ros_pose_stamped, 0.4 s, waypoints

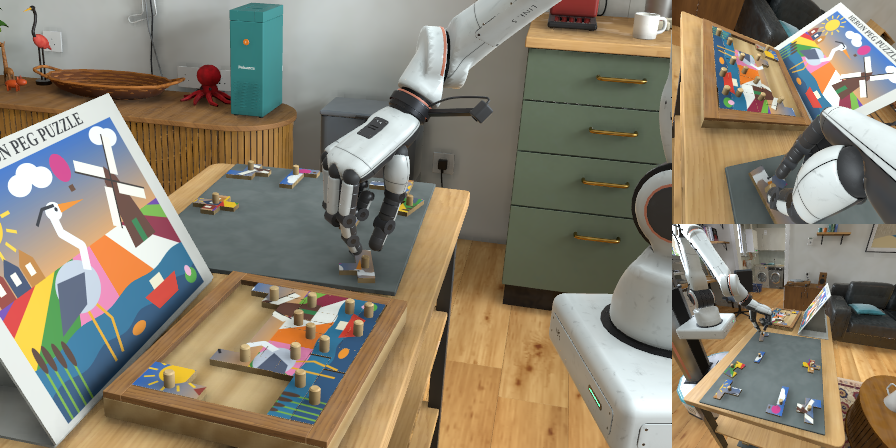R 451 -173 819, 1 1 -100, 87 50 1, 3, tips 22 49 177, 23 85 178, 9 62 105, -14 57 94, -30 56 85. Base. Camera 555 983 1301, -5 -93 -37, -100 4 3
pose: {position: {x: 0.4507, y: -0.1727, z: 0.8189}, orientation: {x: 0.499, y: 0.866, z: 0.004, w: 0.001}}
gripper: {position: 0.0032}
thumb: {thumb_x: 0.0219, thumb_y: 0.0487, thumb_z: 0.1766}
index: {index_x: 0.0225, index_y: 0.0848, index_z: 0.1781}
middle: {middle_x: 0.0091, middle_y: 0.0617, middle_z: 0.1053}
ring: {ring_x: -0.0142, ring_y: 0.0568, ring_z: 0.0939}
little: {little_x: -0.0303, little_y: 0.0557, little_z: 0.0847}
base: {forward: 0.0000, left: 0.0000, turn_left: 0.000}

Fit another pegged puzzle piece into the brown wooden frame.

pose: {position: {x: 0.4516, y: -0.1726, z: 0.8005}, orientation: {x: 0.499, y: 0.866, z: 0.003, w: 0.002}}
thumb: {thumb_x: 0.0218, thumb_y: 0.0482, thumb_z: 0.1766}
index: {index_x: 0.0219, index_y: 0.0852, index_z: 0.1781}
middle: {middle_x: 0.0091, middle_y: 0.0615, middle_z: 0.1050}
ring: {ring_x: -0.0146, ring_y: 0.0573, ring_z: 0.0934}
little: {little_x: -0.0300, little_y: 0.0555, little_z: 0.0843}
